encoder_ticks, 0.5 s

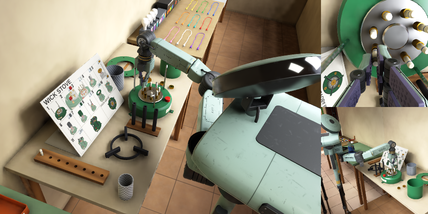R joints 70 103 -82 74 -79 101 85, 735 -307 152, 0 1 -100, -98 -21 0, 6. Torso joints 619. Base. Camera 93 538 959, 39 -63 -67, -80 -60 10
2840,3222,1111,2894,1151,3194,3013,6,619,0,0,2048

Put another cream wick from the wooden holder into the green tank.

2843,3212,1104,2904,1145,3184,3017,0,619,0,0,2048
